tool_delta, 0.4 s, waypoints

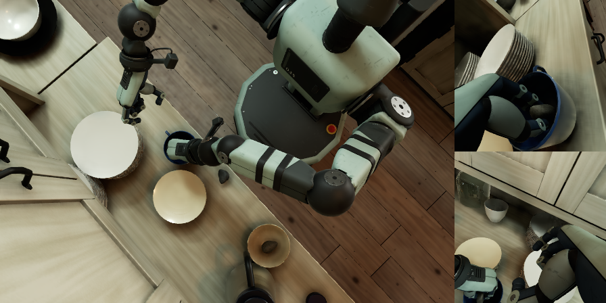R -178 766 183, 34 86 -37, -73 -1 -68, 30, tips 13 10 91, 13 69 91, 5 37 62, -8 34 55. L -134 995 133, 0 100 0, 99 0 -15, 11, tips 12 -23 105, 20 -47 106, 5 -46 105, -8 -36 47. Camera 1048, -1 99 13, 100 1 0

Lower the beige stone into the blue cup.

R500500500500500500499t500500500i500500500m500500500r500500499 L500500504500500500489t503488497i498509496m500503499r500500500
